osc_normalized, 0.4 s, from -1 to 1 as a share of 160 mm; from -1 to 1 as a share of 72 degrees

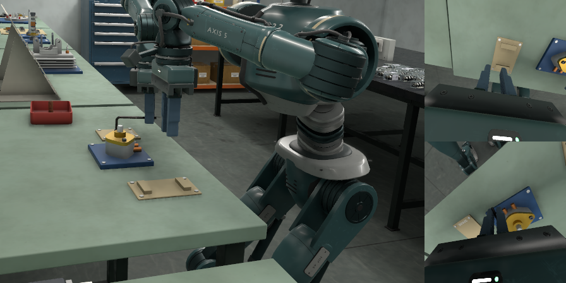R 378 -31 87, -3 -2 -100, 36 93 -3, 7. L 418 240 140, 0 1 -100, -1 -100 -1, 22. Base. Camera 735 1183 417, -38 -88 -29, -92 38 7

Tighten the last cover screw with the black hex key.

[0.003, 0.008, 0.000, -0.001, 0.001, -0.012, 1.00, 0.000, 0.000, 0.000, 0.000, 0.000, 0.000, 0.60, 0.000, 0.000, 0.000]
